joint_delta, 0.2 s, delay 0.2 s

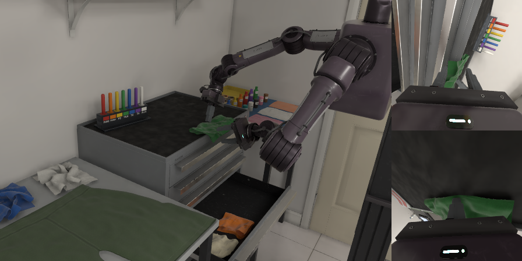R joints 87 6 -135 40 -25 56 -8, 630 -30 978, -14 53 -84, -30 -83 -48, 0. L joints 20 39 -83 110 64 -40 -51, 488 99 987, 93 -5 -37, 37 21 90, 45. Torso joints 869. Base. Camera -98 1261 1545, 48 -79 -39, -84 -54 7

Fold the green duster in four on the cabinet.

R491488494475504512502500 L501464475455549549424513 B500500500
